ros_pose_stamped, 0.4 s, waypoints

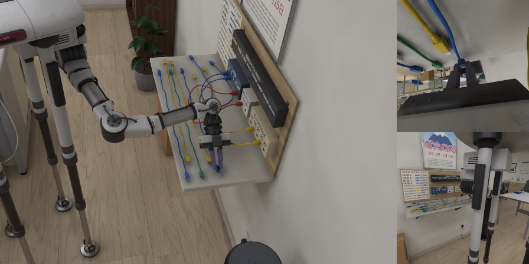R 529 -590 832, -25 -65 -71, 93 -37 1, 14. Base. Camera -211 -1331 1988, 47 55 -69, 81 -58 8
pose: {position: {x: 0.5292, y: -0.5903, z: 0.8320}, orientation: {x: 0.768, y: 0.517, z: -0.311, w: 0.217}}
gripper: {position: 0.0138}
base: {forward: 0.0000, left: 0.0000, turn_left: 0.000}

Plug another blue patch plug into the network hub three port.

pose: {position: {x: 0.5431, y: -0.5586, z: 0.8979}, orientation: {x: 0.713, y: 0.590, z: -0.288, w: 0.247}}
gripper: {position: 0.0000}
